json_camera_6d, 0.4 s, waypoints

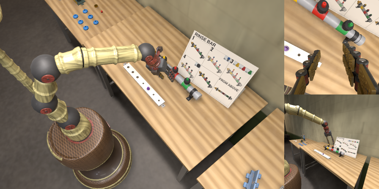R 137 -99 1174, 44 32 84, 87 10 -49, 49. Base. Camera 1208, -7 -48 -87
{"arm": {"position": [0.137, -0.099, 1.174], "rotation": [0.241, -0.941, 0.236, 0.867, 0.100, -0.487], "gripper": 0.049}, "base": [0.000, 0.000, 0.000]}

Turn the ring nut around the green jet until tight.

{"arm": {"position": [0.129, -0.097, 1.170], "rotation": [0.145, -0.949, 0.278, 0.882, -0.003, -0.472], "gripper": 0.049}, "base": [0.000, 0.000, 0.000]}
